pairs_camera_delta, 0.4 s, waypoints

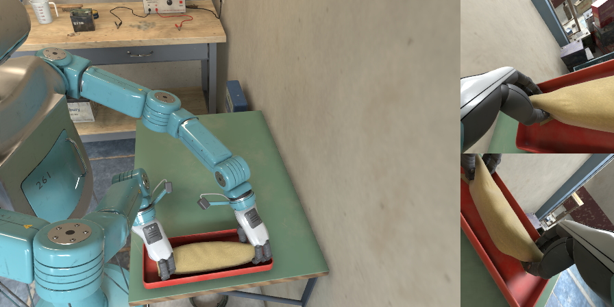R -164 273 828, -4 74 67, 50 59 -63, 27, tips 15 26 124, 21 68 125, 4 67 125. L 52 252 860, -3 75 67, -64 -53 56, 28, tips 15 -26 124, 21 -68 125, 4 -68 125. Base. Camera 788, 3 -74 -67

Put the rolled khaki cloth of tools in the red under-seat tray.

R: position x=-4 y=-11 z=-12 grip=+1 thumb thumb_x=+0 thumb_y=+0 thumb_z=+0 index index_x=+0 index_y=+0 index_z=+0 middle middle_x=+0 middle_y=+2 middle_z=+0 | L: position x=+4 y=-11 z=-10 grip=-1 thumb thumb_x=+0 thumb_y=-1 thumb_z=+0 index index_x=+0 index_y=+0 index_z=+0 middle middle_x=+0 middle_y=+1 middle_z=+0 | base forward=+0 left=+0 turn_left=+0.0
